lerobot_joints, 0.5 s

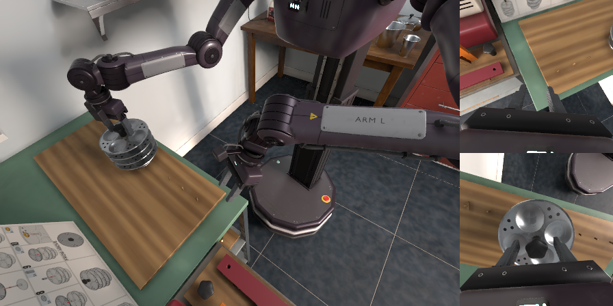R joints 43 7 3 57 18 -100 -56, 643 -326 971, 0 0 -100, -52 85 0, 70. L joints 60 43 -83 107 -53 -43 -62, 513 93 947, 48 -14 -86, -28 -96 0, 42. Torso joints 842. Base. Camera 659 354 1460, -35 -53 -77, -77 63 -9
{"right_j1.pos": 43.1, "right_j2.pos": 6.9, "right_j3.pos": 3.0, "right_j4.pos": 56.5, "right_j5.pos": 18.2, "right_j6.pos": -100.1, "right_j7.pos": -56.5, "right_grip.pos": 64, "left_j1.pos": 60.2, "left_j2.pos": 43.0, "left_j3.pos": -82.8, "left_j4.pos": 107.1, "left_j5.pos": -53.4, "left_j6.pos": -43.1, "left_j7.pos": -62.3, "left_grip.pos": 38, "t1.pos": 842.2, "forward.pos": 0.0, "left.pos": 0.0, "turn_left.pos": 0.0}

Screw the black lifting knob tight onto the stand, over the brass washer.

{"right_j1.pos": 43.0, "right_j2.pos": 8.1, "right_j3.pos": 1.9, "right_j4.pos": 61.9, "right_j5.pos": 18.2, "right_j6.pos": -104.6, "right_j7.pos": -56.1, "right_grip.pos": 64, "left_j1.pos": 60.1, "left_j2.pos": 43.0, "left_j3.pos": -82.9, "left_j4.pos": 107.1, "left_j5.pos": -53.3, "left_j6.pos": -43.1, "left_j7.pos": -62.3, "left_grip.pos": 38, "t1.pos": 842.2, "forward.pos": 0.1, "left.pos": 0.0, "turn_left.pos": 0.0}
